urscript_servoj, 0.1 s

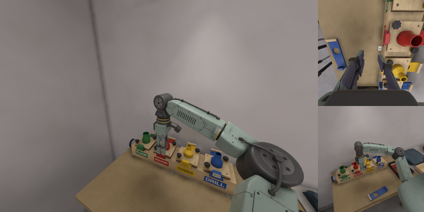R joints 23 110 -72 94 112 -105 -13, 657 228 204, 0 -1 -100, 100 1 0, 37. Torso joints 593. Base. Camera 240 43 568, 85 43 -29, 45 -89 0
servoj([0.4015, 1.9171, -1.2620, 1.6406, 1.9485, -1.8396, -0.2323])
rq_move(175)
set_torso([0.593])
set_base([0.000, 0.000, 0.0000])

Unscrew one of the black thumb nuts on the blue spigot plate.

set_base([-0.011, -0.032, 0.0015])
